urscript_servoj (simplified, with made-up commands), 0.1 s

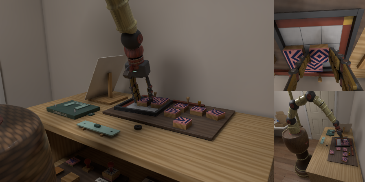R joints -13 32 30 83 4 15 -6, 725 168 50, 34 10 -93, -27 96 0, 54. Torso joints 281. Base. Camera 14 -480 319, 70 68 -24, 69 -72 -1
servoj([-0.2290, 0.5514, 0.5180, 1.4466, 0.0671, 0.2547, -0.1033])
rq_move(150)
set_torso([0.281])
set_base([0.000, 0.000, 0.0000])

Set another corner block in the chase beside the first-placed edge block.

servoj([-0.2356, 0.5495, 0.5160, 1.4518, 0.0051, 0.2529, -0.0375])
rq_move(131)
set_base([0.000, 0.000, 0.0001])
